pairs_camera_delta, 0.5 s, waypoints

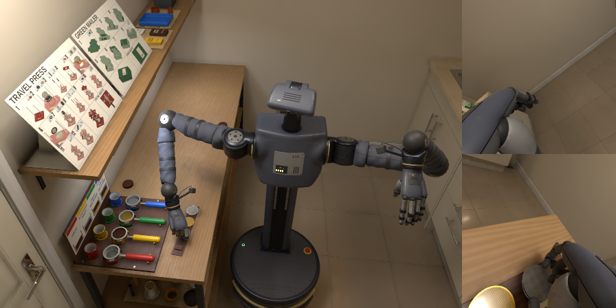R -219 365 1742, 0 75 67, 39 61 -69, 30, tips 15 16 110, 15 78 110, 6 44 69, -10 41 61, -21 40 55. L 551 174 1241, 1 75 66, 12 -66 74, 96, tips 15 12 123, 21 -106 124, 4 -106 125, -13 -107 122, -28 -104 102. Base. Camera 1440, -1 -75 -66

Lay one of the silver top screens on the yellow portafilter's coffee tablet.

R: position x=-4 y=-16 z=-17 rotation rx=+0.0 ry=+1.9 rz=+1.7 grip=-4 thumb thumb_x=+0 thumb_y=+3 thumb_z=+0 index index_x=+0 index_y=-3 index_z=+0 middle middle_x=+0 middle_y=+0 middle_z=+1 ring ring_x=+0 ring_y=+0 ring_z=+0 little little_x=+0 little_y=+0 little_z=+0 | L: position x=+0 y=+0 z=+0 | base forward=+0 left=+0 turn_left=+0.0
